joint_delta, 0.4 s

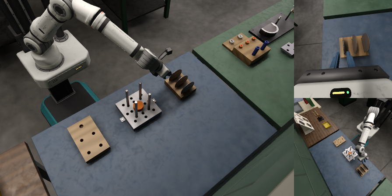R joints -26 38 83 46 46 93, 626 402 121, 7 61 -79, 99 -11 0, 22. Torso joints 455. Base. Camera 1067 -144 960, -39 37 -84, 65 76 2

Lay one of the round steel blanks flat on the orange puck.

R497516479498510494500 B500500500
